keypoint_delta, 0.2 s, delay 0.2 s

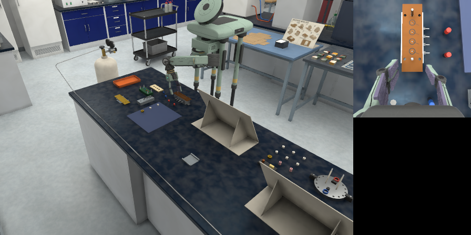R -11 975 1816, 24 93 -29, -77 0 -63, 66. Base. Camera 1027, 0 56 83, 100 0 0

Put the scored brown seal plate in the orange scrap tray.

R500500500466500472534500528 B500500500
